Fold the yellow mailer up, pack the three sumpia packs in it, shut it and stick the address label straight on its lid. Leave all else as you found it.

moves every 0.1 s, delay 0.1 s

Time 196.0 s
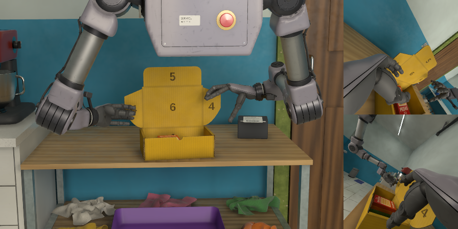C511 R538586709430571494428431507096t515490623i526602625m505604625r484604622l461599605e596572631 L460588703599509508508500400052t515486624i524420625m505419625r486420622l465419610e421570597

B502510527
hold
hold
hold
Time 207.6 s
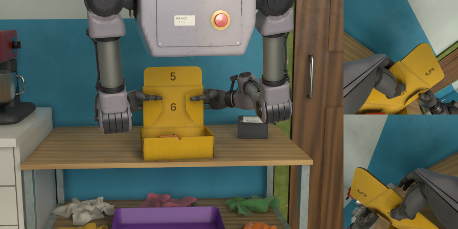C511 R518581741401510487488502599062t515508625i524584625m505585626r486585622l464585609e578574639 L487580730599508514514499401005t515464623i521444625m505444624r488443620l470444609e458576618

R528459507496500487500 Lt506465481m500510496r500502500
R518461519494499485500t500499500
R504467526493498485500t499495500
R490474529492498486500t499494500
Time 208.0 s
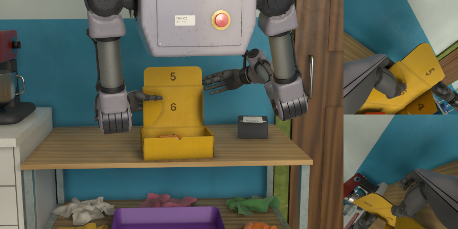C511 R533565742405529488491510599055t516515625i524584625m505585626r486585622l464585609e587570644 L487580730599508514514499401005t516464623i521443625m505443625r488443620l470444609e458576618

R474482522491498488500
R459491507492498491500
R450497494493498493500 Lt503466481m500511494r500503499l500502499
R449499490493498493500
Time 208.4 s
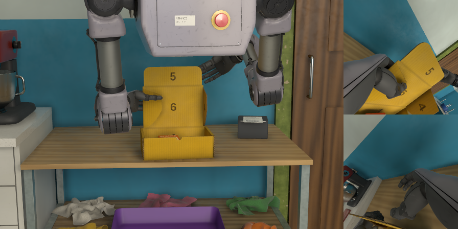C511 R523557751412543481491524597060t515510625i524584625m505585626r486585622l464585609e570564660 L487580730599508514514499401005t516463623i521443625m505443625r488443620l470444609e458576618

R459498488492498493500 L502508497498500500500
R480500482492499494500 L502509497496500500500
R497502477494499495500 L502509497492500500500
R504504476497499498500t500499500 L502509497489500500500
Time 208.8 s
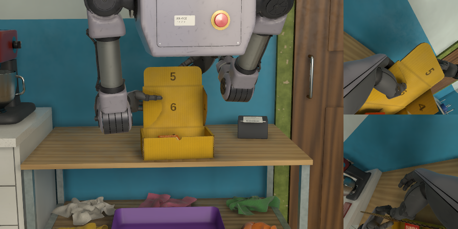C511 R507556746416548474492536593060t515510625i524584625m505585626r486585622l464585609e550562661 L487580730599508514514498401005t516464623i521443625m505443625r488443620l470444609e458576618

R507506477 L502509497488500500500t505465481m500510495l500502500
R511509476t498495500 L502509497489500500500
R515513479t496493500 L502509498493500500500
R518518482t494492500
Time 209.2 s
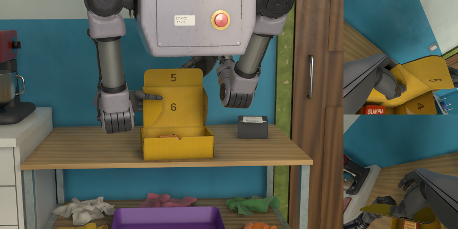C511 R509558736417549472492539592056t519514625i524584625m505585626r486585622l464585609e550566654 L487580730599509512513485402006t514467623i521447624m505444624r488442621l469440610e460576619

R519520486t493491499 L502509498499499500500
R519522489t492491499 L502510497501499500500
R514521494500499500500t492493499 L502510497502499500500
R509520497t492496499 L502509498503499501500
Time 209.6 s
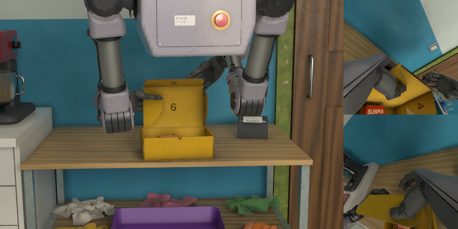C511 R516566731417549472492539592062t518508624i524584625m505585626r486585622l464585609e558571647 L487580730599509512513487402006t514466623i521447624m505444624r488442621l469441610e460576619

R504519500 L502509498504500501500
R500517501t496501500i500499500 L502509497504500501500
R499512501t500510501i500496500m500498500l500499500
R500507500t502518500i499493500m500496499 L502509497500499500500
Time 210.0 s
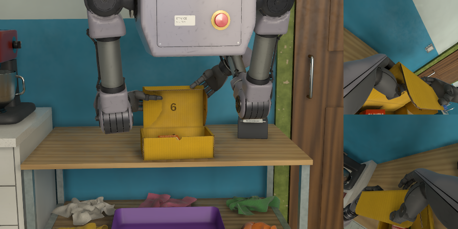C511 R517573731417548471491539592067t513503624i524584625m505585626r486585622l464585609e561572645 L487580730599509513513495401006t515465623i521445625m505444624r488443621l470443610e459576619

Rt502517500r501494500l500499500
Rt501515499i500495499m500496499r501493500l500499500 Li498521490l500503499
Rt501513499i500496499m500496500r501491500
Rt500509499r500499500
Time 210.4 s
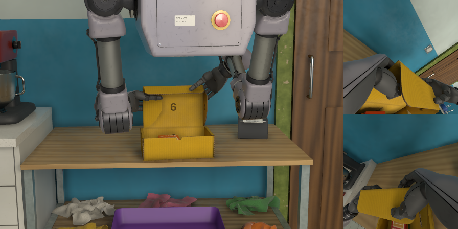C511 R517574731418549471491539592053t515512624i523577625m505581625r486581622l464585609e561572645 L487580731599508514514496401005t516464622i521444625m505443624r488443621l470443609e459576618

Rt500506500i500500501r500499499 Lt503470486i498519491m500509496l500502500
Rt500503500i500502501l500499500 L502505496499501501500t501487495i499508497m500504498r500501500l500501500
Rt500502500m500501500 L502500496501501501500t500501500i500499500m500499500r500499500l500499500
Rt500502500i500502500l500499500 L502499497
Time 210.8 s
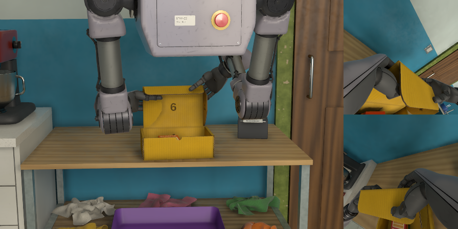C511 R517574731418549471491539592049t515513624i523576625m505578625r486580621l464584609e561572645 L487580730599508513514497401006t516464623i521444625m505443625r488443621l470443610e459576618

Rl500499500 L501500498501500500500r500499500
Rt499503500 L494502499501502500500t501500500i500499500m500499500r500499500l500499500
R500501501t499503500i500501500l500499500 L485504499502504500500t500502500i500498500m500498500r500498500l500498500
L476504498501503500500t500506500i501493500m500494500r499494500l499494500
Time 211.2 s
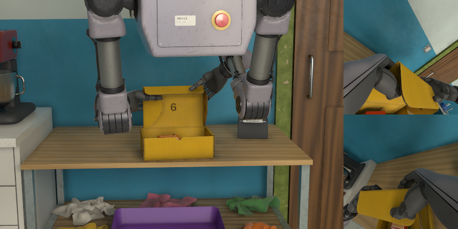C511 R517574731418549471491539592053t516510624i523578625m505579625r486580621l464583609e561572645 L487580729599508512512499401010t516467623i521441625m505441625r488441621l470442609e457576618

Rt499503500l500498500 L471502496t499510501i501490500m500490500r499490500l499493500
L466501493t499513501i501488500m500488500r499489501l498489500
L461500492t500516500i501489500m500488500r499488501l498490500
Rt499503500l500498500 L455500491t500509500l498490500
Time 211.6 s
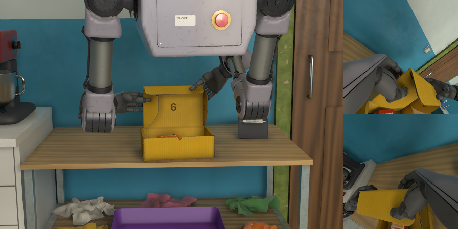C511 R517574731417549471491539592054t516510625i523578625m505579625r486580621l464583609e561572645 L475581728599508510510500400030t515477624i522431625m505432625r487432621l468434610e445576618

L455500492t500502500l498493500
L469500494t500497501
Rl501497501 L487500498
hold
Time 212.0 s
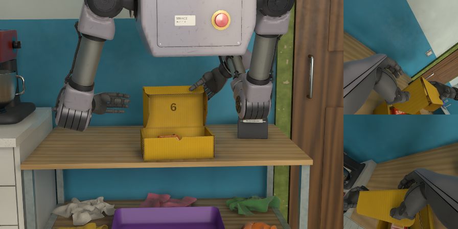C511 R517574731417549471491539592054t516509625i523578625m505579625r486580621l465582609e561572645 L458581725599509510510500400046t515485624i523424625m505424625r487424622l466424610e429573615

Rl500498500 Lt500499500
R500501499l500499500
R501503490506500501500t499503500i500502500m500502501r500502501l500501500
R502506479514499501500t499500500i500505500m500505501r500505501l500500501
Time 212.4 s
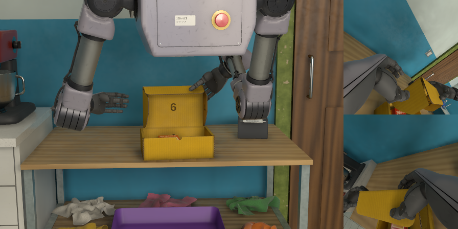C511 R517574731417549471491539592055t516509625i523578625m505579625r486580621l465582609e561572645 L457581725599508510510500400044t515483625i523424625m505424625r487424622l466423610e428572616

R502509473518499502500t499498500i501507500m500507500r499507500l499505500
R502510474519500502500i501506500m500506500l499504500
R502510477519500502500
R502511478520500503500t497501500r500501500
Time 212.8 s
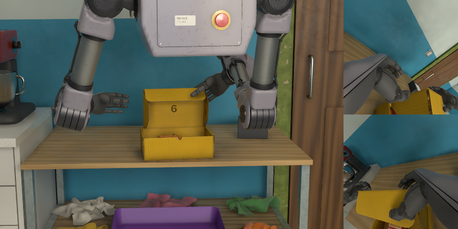C511 R518577722417553483490516598064t517506625i524585625m505585625r486586622l464586609e562578629 L457581725599508510510500400043t515482625i523424625m505424625r487424622l466423610e428572616

R502512479520500503500
R503514480520500502500
R502515481519500502500t496501500
R502516482519500503500
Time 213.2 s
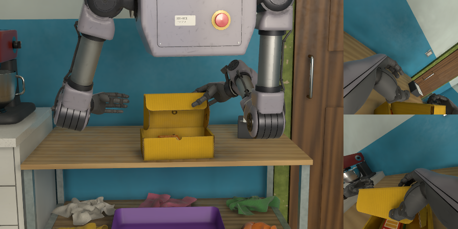C511 R519582713415553498489487599065t517506625i524586625m505587626r486587622l464587609e565580611 L457581724599508510510500400043t515482625i523424625m505424625r487424622l466423610e428572616

R502517483519500503500t495501500
R502519485519500503500t496501499
R502519487520500502500t496501499 L500500500
R502520488520500502500t496502499
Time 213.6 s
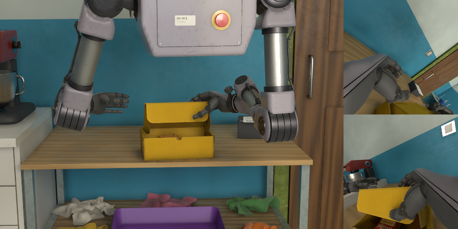C511 R519588707414549510490463592065t516506625i524586625m505587626r486587622l464587609e572579598 L457581724599508510510500400043t515482625i523424625m505424625r487424622l466423610e428572616

R502522489519500503500
R502522490518500503500
R502515495513501502500
hold
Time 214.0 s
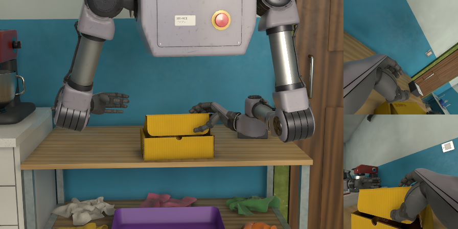C511 R520597702412540525492435576065t514506624i524586625m505587626r486587622l463588609e581577595 L457581724599508510510500400043t515482625i523424625m505424625r487424622l466423610e428572615

Rt498502501
hold
Rt499502501i500501500
R500500498495500499500t499500500i500503500m500503500r500502500
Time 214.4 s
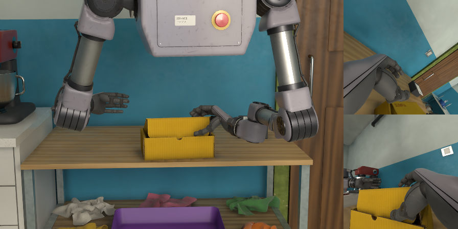C511 R520598701412539527493432573065t514506625i524586625m505587626r486587622l463588609e583577596 L457581724599508510510500400043t515482625i523424625m505424625r487424622l466423610e428572616

R499499496488500498500t500499500
R499500495484500498500r500502500
R500502495483500498500l501496502
R499504496483501497500t501500500l501495502
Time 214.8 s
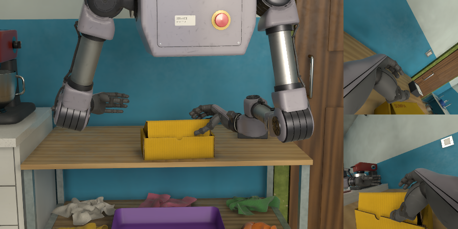C511 R520598700413545519491446584069t513505625i524589625m505589626r485589622l463591608e579577593 L457581725599508510510500400043t515482625i523424625m505424625r487424622l466423610e428572616

R498506496483502495500l501496501
R498508497483502495500t501499500
R499509499484501496500
R500506500489501497500
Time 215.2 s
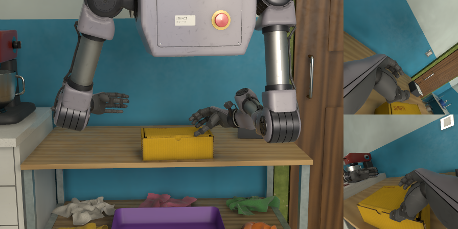C511 R520601698416554509490469594070t514505625i524589625m505590626r485589622l464586610e570577591 L457581724599508510510500400043t515482625i523424625m505424625r487424622l466423610e428572616

R500502500l500500499
R500489498l499503499
R500471498l499504498
R500472499499500501500
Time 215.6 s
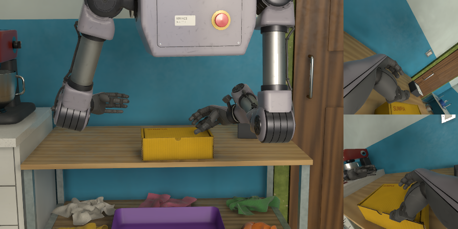C511 R520598698417556506490475596070t514504625i524589625m505590626r485589622l464584610e566578591 L457581724599508510510500400043t515482625i523424625m505424625r487424622l466423610e428572616

R500487501
R500498500l499504499
hold
hold
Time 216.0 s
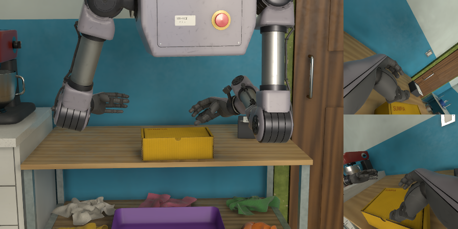C511 R520592698417556505490476597070t514504625i524589625m505590626r485589622l464587610e565578591 L457581725599508510510500400043t515482625i523424625m505424625r487424622l466423610e428572616

hold
R517504515507502498500t501502500i500497500m500497500r500497500l501497500 L504500497511504505500t500497500i500503500m500502500r500503500l500502500
R534508530513505496500t501505500i499494500m500494500r501494500l501493500 L507500493521507509500t500493500i499506500m500506500r501507500l501505500
R542508536516506496500t500508500i499491500m500491500r501491500l502491500 L509499493525508510500t500490500i499509500m500509501r501510500l502508500
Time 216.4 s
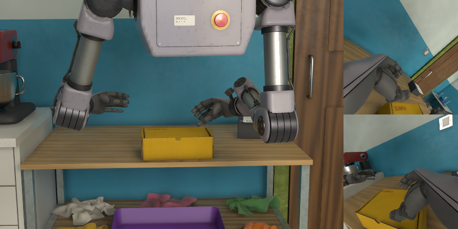C511 R522593701418556509491472596069t515504625i524589625m505589626r485589622l463588609e569578593 L457581724599511508507507400043t515482625i523425625m505424625r487424622l466424610e428572616

R540509534516506496500t500510500i499490500m500489500r501489500l502491500 L508499492525508510500t500489500i499511500m500510501r501511500l502510500
R539510533516506496500t500511500i499489500m500489500r501489500l502491500 L507499492525507511500t500495500i499505500m500507500r500505500l501507500
R539510534516506496500t500510500i499489500m500489500r501489500l502490500 L507499492524507511500t500496500i499505500m500505500r500504500l501505500
R537509532514506497500t500510500i499489500m500489500r501489500l502490500 L507500493522507509500t500496499i500503499m500502499r500502500l501503500
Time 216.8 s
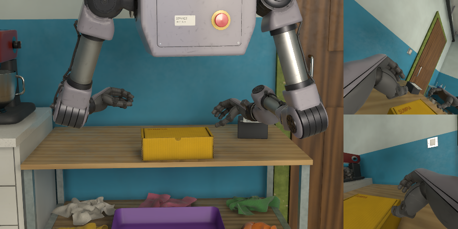C511 R543598718424556531496448585043t515517625i523575626m505575626r487575622l466575609e591576602 L461581720597526504491547412020t515471625i522436626m505435626r488436622l468434610e427571619

R534509529513506497500t500510500i500495500m500494500r500495500l501495500 L507499493521507509500t501485495i499509497m500505498
R531508527513505497500t500504500i500496500m500495500r500496500l501497500 L506499493520507509500t500498500i500501500m500502500
R532508527513505497500t500504500 L506500493520507508500t500494498i500503499m500502499
R532507529513505497500t500503499i500496499m500498499 L507500494520506508500t499507502i500496501m500499501
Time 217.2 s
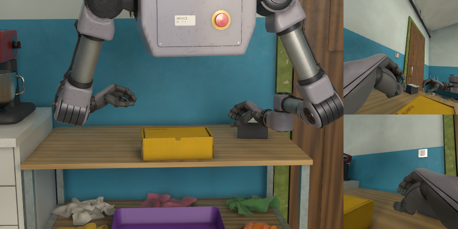C511 R558602732430552548500432573026t515526625i522567626m505566626r487567622l468567609e605570614 L464581716593538504474570433008t516463623i522441624m505439625r488438622l469437610e427570622

R534508531514505496500t501510498i500494499m500497499 L507499492522507509500t499504501i500498501
R535508531514505496500t500501500i500499500m500500499 L507499491524508510500
R523505520509504498500i500502500m500501500 L508499491524508511500t500502501
R508502507 L508500491524507511500
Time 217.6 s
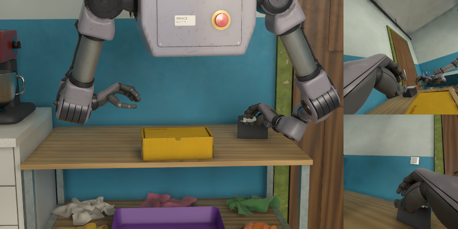C511 R573604745436545563501419558017t516531624i522563625m505564625r488566622l468567609e607567630 L467581713587548509458583464014t515467624i522439625m505438625r488438622l469437610e428569624

L507500490524508510500
R499501499500500500500 L507500490523508510500
L505499495515505506500
hold
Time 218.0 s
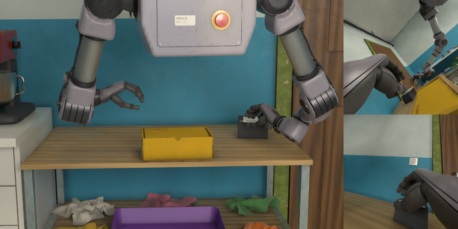C511 R574605746437544564502418557022t515529624i522565625m505565625r488566622l468567609e606567632 L470581710581555518444583499014t515468625i522439625m505438625r488438622l469437610e430570625

hold
L500500500
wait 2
R500500499
R501500499 L499500500
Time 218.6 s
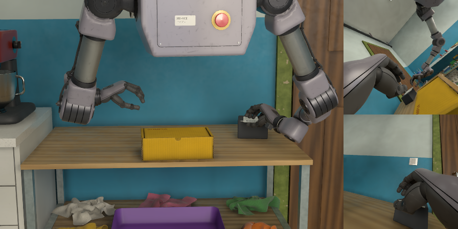C511 R574605746437544564502418558022t515529624i522565625m505565625r488566622l468567609e606567632 L470581709581555519444583500014t515468625i522439625m505438625r488438622l469437610e430570625

hold
hold
hold
B503503495
B512512483
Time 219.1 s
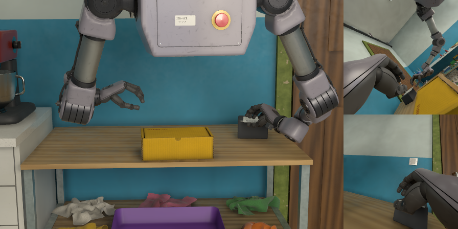C511 R574605746437544564502418558022t515528624i522565625m505565625r488566622l468567609e607567632 L470582709581555518444583500014t515468625i522439625m505438625r488438622l469437610e430570625

B522522469
B528528460
B527526462
B518518474
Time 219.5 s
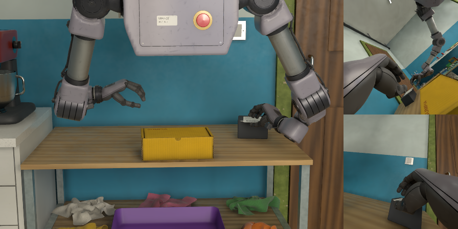C511 R577604748443544570507418557022t515528624i522565625m505565625r488566622l468567609e601567631 L470581721583555511444583505014t515468625i522439625m505438625r488438622l469437610e424570638

hold
hold
hold
hold
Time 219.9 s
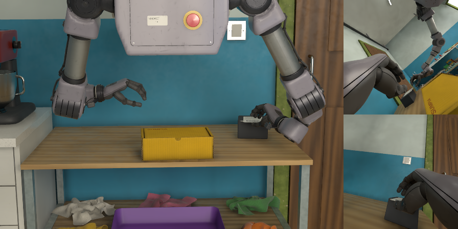C511 R579605747446544571509418557022t515528624i522565625m505565625r488566622l468567609e597567631 L471582725583555508444583507014t515468625i522439625m505438625r488438622l469437610e421570647

hold
hold
hold
R501505511
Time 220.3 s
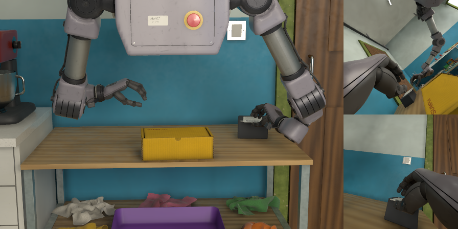C511 R579605748445544571509418557022t515528624i522565625m505565625r488566622l468567609e597567631 L471582725583555508444583507014t515468625i522439625m505438625r488438622l469437610e421570646

R502510521
R501507522
R501502517
R503501515
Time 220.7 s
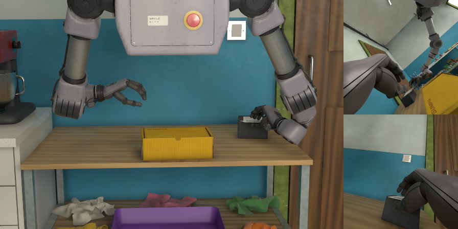C511 R580607755445544571509418557022t515528624i522565625m505565625r488566622l468567609e594566640 L471581725583555508444583507014t515468625i522439625m505438625r488438622l469437610e421570646

R502500515
R501499510
hold
hold
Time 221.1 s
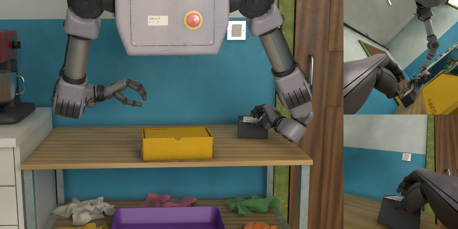C511 R580607760445544571509418557022t515528624i522565625m505565625r488566622l468567609e592564648 L471581725583555508444583507014t515468625i522439625m505438625r488438622l469437610e421570646

hold
Rt500502500m500499501r500498500l500498500
R500499501t500505500i500497501m500496501r500495500l501495500
Rt500505500m500495500l501495500
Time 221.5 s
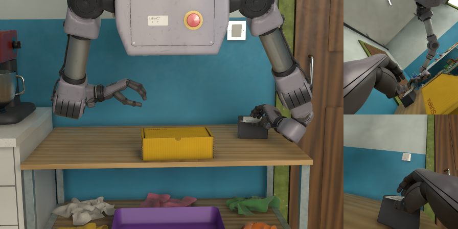C511 R581607760445544571509418557021t515529624i522565625m505565626r488565622l468566609e592564648 L471581725583555508444583507014t515468625i522439625m505438625r488438622l469437610e421570646

Rt500505500i500496500m500494499r500495500l501495500
R500498500t500505500i499494500m500494500r500495500l501495500
Rt500505500i499494500m500495500r500495500l501495500
R500499500t500505500i499494500m500495500r500495500l501495500
